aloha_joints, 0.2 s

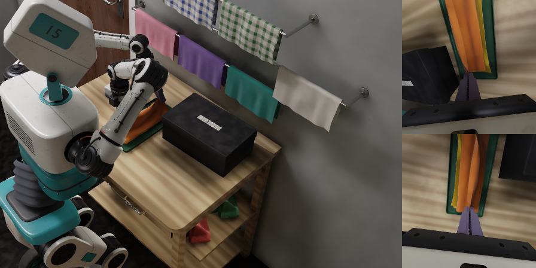R joints 131 -4 -120 104 129 -58 77, 338 37 80, 1 -4 -100, 12 -99 4, 3. L joints 87 33 -83 89 91 -73 -120, 550 71 79, 17 -34 -93, -6 93 -35, 3. Torso joints 278. Base. Camera -470 -1209 1480, 50 51 -70, 75 -65 7
[1.521, 0.574, -1.452, 1.545, 1.584, -1.277, -2.087, 0.02, 2.286, -0.061, -2.102, 1.817, 2.255, -1.009, 1.342, 0.02, 0.278, 0.000, 0.000, 0.000]

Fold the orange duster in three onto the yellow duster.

[1.455, 0.652, -1.416, 1.581, 1.609, -1.194, -2.151, 0.00, 2.265, -0.122, -2.104, 1.767, 2.259, -1.034, 1.352, 0.04, 0.278, 0.000, 0.000, 0.000]
